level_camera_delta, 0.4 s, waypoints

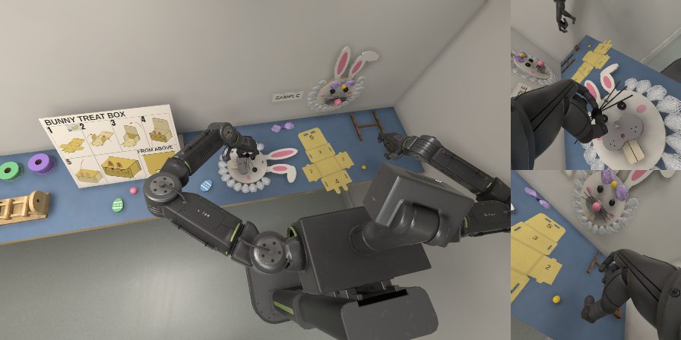R 558 867 491, 0 100 0, -20 0 98, 31, tips 13 9 91, 13 69 91, 5 37 62, -9 34 56, -18 32 50. L 31 917 468, 0 100 -1, -98 0 -18, 6, tips 16 -25 91, 16 -50 92, 5 -37 53, -9 -36 47, -18 -35 43. Base. Camera 1019, 6 91 41, 100 -7 0

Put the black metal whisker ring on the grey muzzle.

R499500500t500500500i500500500m500500500r500500500l500500500 L492542499501496497494t501495498i500506496m500500500r500500500l501501501 B500500500
